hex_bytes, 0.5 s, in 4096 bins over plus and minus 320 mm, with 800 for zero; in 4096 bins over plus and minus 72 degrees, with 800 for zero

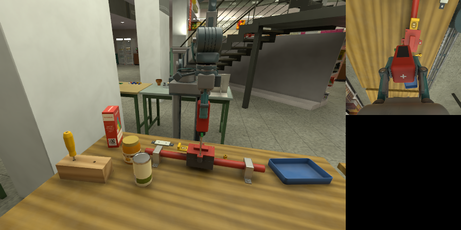R 106 209 531, 0 100 0, 13 0 99, 41. Base. Camera 485, 0 39 92, 100 0 0

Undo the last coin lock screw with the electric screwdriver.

7FD8007FB800800800AB6800800800
